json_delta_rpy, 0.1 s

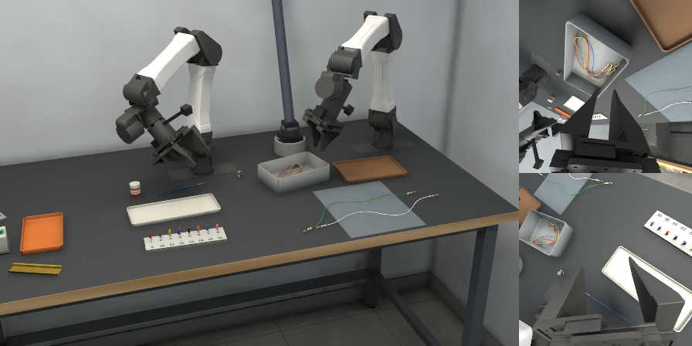R 260 -346 942, 39 54 -74, 74 -66 -9, 75. L 237 9 914, -3 -45 -89, 86 44 -25, 25. Camera 1885 -661 1673, -87 26 -43, 29 96 -2

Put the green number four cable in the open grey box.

{"left": {"position": {"x": 10.6, "y": 1.6, "z": -3.3}, "rotation": {"roll": 1.1, "pitch": 5.0, "yaw": 10.7}}}
